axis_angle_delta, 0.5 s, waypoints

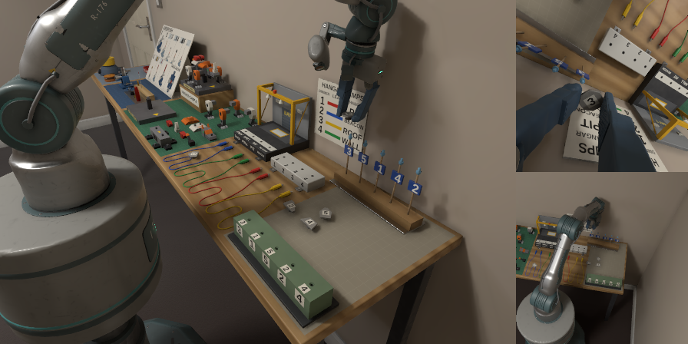R 666 48 1016, 0 21 -98, -49 85 19, 30. Base. Camera 260 -640 1313, 22 83 -52, 96 -27 -2

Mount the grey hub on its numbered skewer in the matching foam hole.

position: 0.7 -1.3 0.4; rotation: -0.61 -0.40 0.69 0.3; gripper: 0.0
base: 0.0 0.0 0.0
